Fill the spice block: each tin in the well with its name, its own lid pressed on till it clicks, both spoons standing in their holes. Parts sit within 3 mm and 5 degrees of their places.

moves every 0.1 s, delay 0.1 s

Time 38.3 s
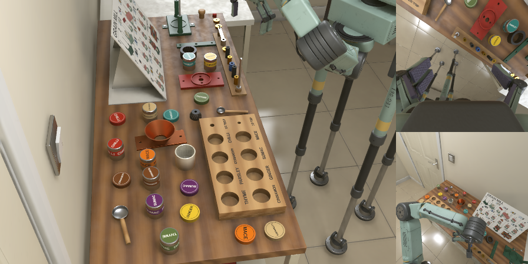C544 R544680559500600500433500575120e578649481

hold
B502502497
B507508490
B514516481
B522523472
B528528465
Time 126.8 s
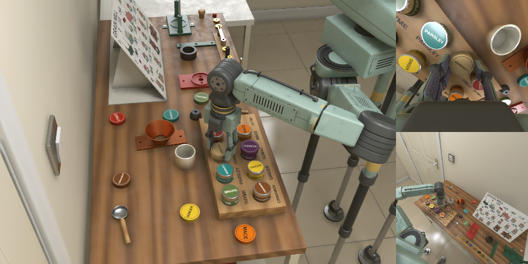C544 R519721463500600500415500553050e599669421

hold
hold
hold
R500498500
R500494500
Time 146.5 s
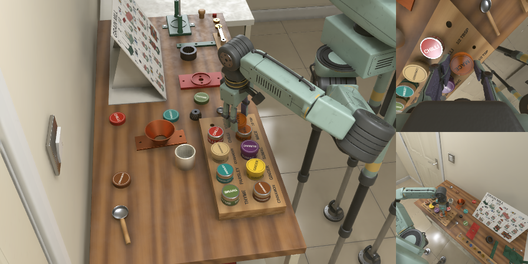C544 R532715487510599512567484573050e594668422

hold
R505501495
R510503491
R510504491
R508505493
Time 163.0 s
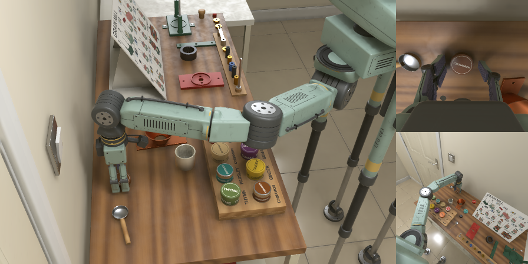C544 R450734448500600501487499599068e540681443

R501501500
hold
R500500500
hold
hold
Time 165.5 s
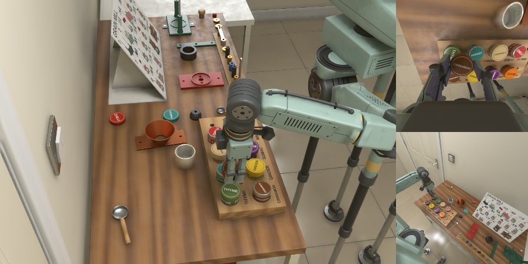C544 R529706430497599513486486598050e621670423

R525518494
R512517497
R505514499
R501508500
hold
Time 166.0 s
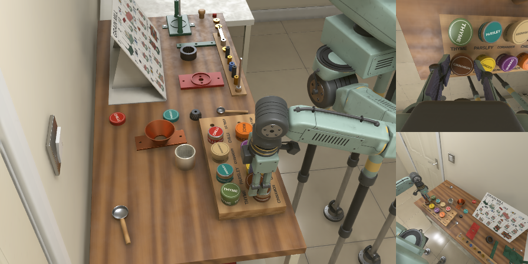C544 R539714428498599515486485598050e628675423

hold
hold
R506502500501501500500
R513504500501501501500
R513505500
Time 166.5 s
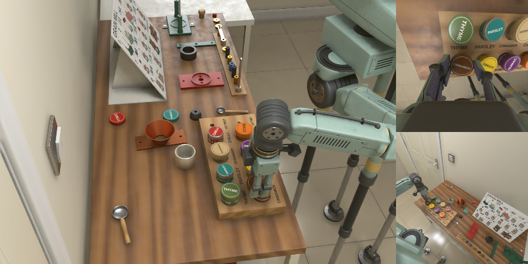C544 R542715428498599516487484598050e631677424

R510505500
R505505500
R502504500
R500503500
R500503501
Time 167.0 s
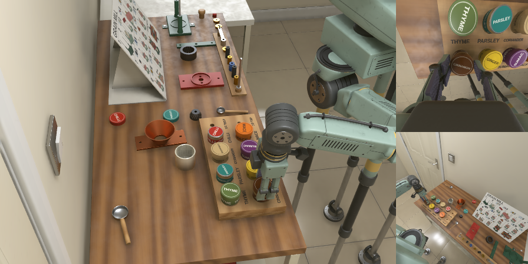C544 R544718428497599516487484598050e634679424

R500502502e500497501
R499501503
R499501503496500499500
R500501502493500499500
R500502502491500499500
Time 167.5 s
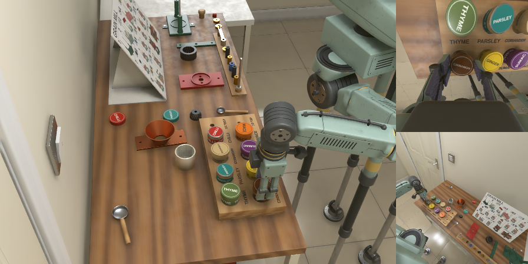C544 R544719429499599510487490599050e634677425

R500503501492500499500
R500503500494500499500
R500502500497500500500
R500501500
hold
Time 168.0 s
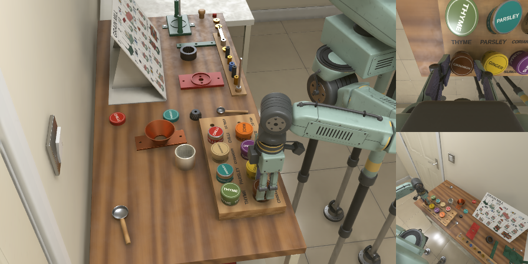C544 R544720430499600501487499599050e634674425

hold
R500503500
R500507500
R500508500
R500511500500500499500
hold
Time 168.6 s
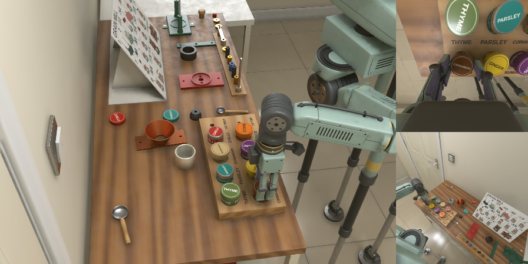C544 R544721430500600500487499599051e634675425

hold
R499508499
Re501501500
hold
hold
R499504500
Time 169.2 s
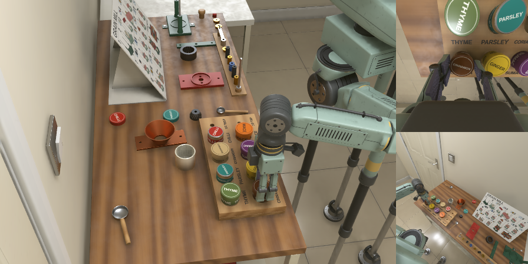C544 R544721430500600500487500599050e634675425

R499501500500500500510
R499500500
hold
hold
R500499500
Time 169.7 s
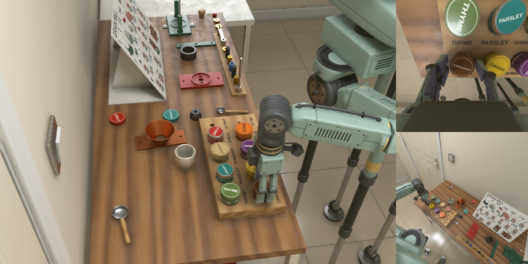C544 R544721430500600500487500599060e633675425

R500494500
R500489500
R500487500
R500489500500500500475
R500494500
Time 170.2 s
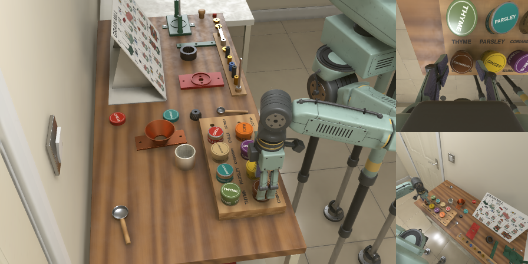C544 R544717430500600500487500599060e633673426

R500499500
R500502499
R500504500e501498501
R500505500
R500506500
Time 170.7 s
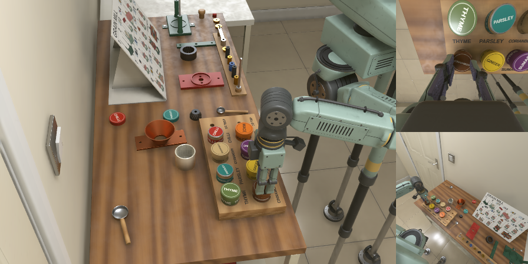C544 R544717430500600500487500599035e633672426

R500507500
R500508500
R500511500
R500513500
R500513500
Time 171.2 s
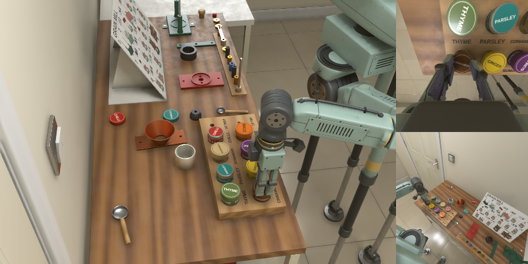C544 R544718429500600500487500599036e633673426

hold
R500513500501500500497
R500513500501500500509
hold
R500513500501500499500
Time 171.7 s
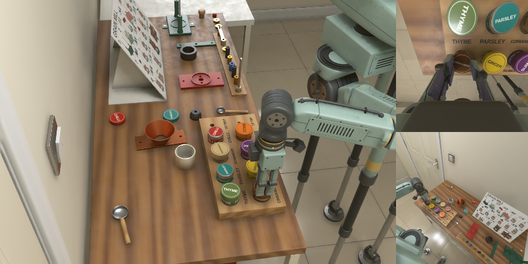C544 R544718430499600500487500599036e634673426

hold
hold
R500507500501500500508
R499500500
R499491501
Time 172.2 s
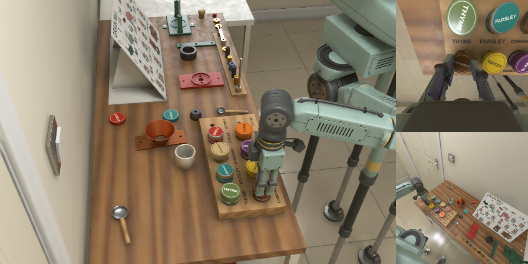C544 R544718430500600500487500599040e633673426

R497483504501500500526e495489502
R489478514500499500500e487482502
R481480525500498500500e478480500
R474484535500497500500e471479499
R470489541500496500500e462489494
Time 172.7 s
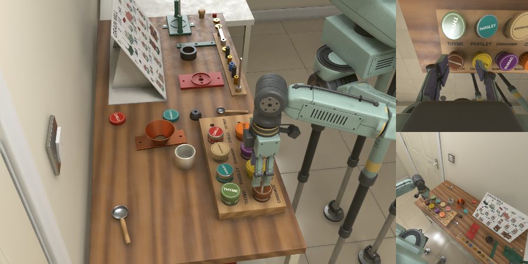C544 R538709437500600500485500599067e625664426

R468494543500496500500e456497492
R467497544501495500500e455493496
R468498543501495500500e454494498
R468499543500494500500e451498499
R467502543500493501500e448503500
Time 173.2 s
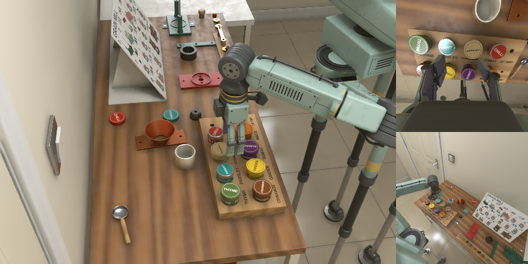C544 R521706461500600500476500597070e599661424

R468504543501493501500e448504504
R468505543501493500500e447507506
R467506543500493500500e446508510
R468508543500494501500
R469509543500495501500
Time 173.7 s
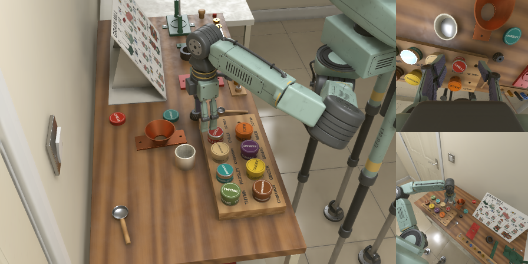C544 R503708485501600500463500593070e570663430

R468510542500495501500e452509520
R469513541501495501500e453514521
R470517539501496501500e459509523
R473519536500497501500e465506524
R479522528e474507519
